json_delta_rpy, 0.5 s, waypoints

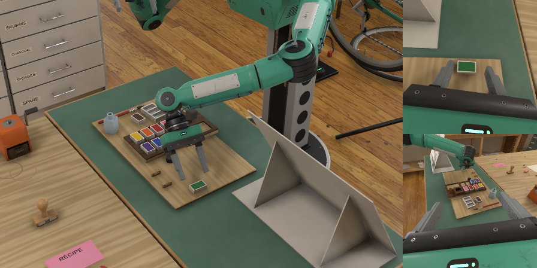R 528 -125 1076, 42 85 -31, 91 -37 20, 110. L 755 432 863, 17 70 -69, 97 -24 0, 60. Camera 1593 1439 1975, -52 -61 -60, -76 65 0

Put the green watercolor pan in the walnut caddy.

{"right": {"position": {"x": -0.2, "y": -0.1, "z": -0.6}}, "left": {"position": {"x": -1.6, "y": 11.3, "z": -4.7}, "rotation": {"roll": 0.0, "pitch": 0.1, "yaw": 6.0}}}
